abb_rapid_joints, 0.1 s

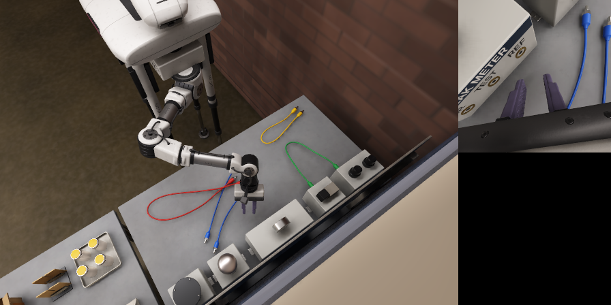R joints 56 105 -94 106 74 -80 88, 816 -81 102, 40 -27 -87, -57 -82 0, 28. Torso joints 620. Base. Camera 1042 -269 1177, -40 22 -89, 55 83 -5
MoveAbsJ [55.6,104.8,-94.3,106.1,73.8,-79.7,88.4], vmax, fine, tool0;
g_MoveTo 28.4;
Set_torso [620.2];
Set_base [0.0,0.0,0.0];

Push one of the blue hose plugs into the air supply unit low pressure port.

MoveAbsJ [60.4,104.7,-95.7,106.1,71.1,-79.5,91.1], vmax, fine, tool0;
Set_torso [621.6];
